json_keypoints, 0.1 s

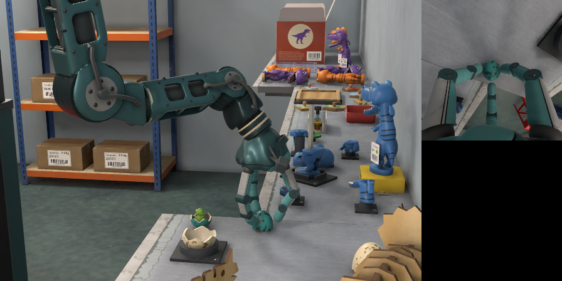R 361 213 30, 0 0 -100, -100 6 0, 41, tips 0 -29 152, 24 14 152, -25 15 152. Base. Camera 462 -888 457, -17 95 -25, 98 17 -1
{"arm": {"points": [361.0, 212.9, 150.3, 391.0, 211.5, 30.2, 330.3, 215.4, 30.4], "thumb": [0.0, -29.0, 152.4], "index": [24.0, 13.9, 152.5], "middle": [-25.4, 14.7, 152.2]}, "base": [0.0, 0.0, 0.000]}

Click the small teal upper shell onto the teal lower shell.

{"arm": {"points": [360.9, 212.8, 144.3, 386.9, 211.8, 24.2, 334.4, 215.2, 24.3], "thumb": [0.0, -24.0, 152.4], "index": [20.0, 10.9, 152.5], "middle": [-22.2, 12.6, 152.6]}}
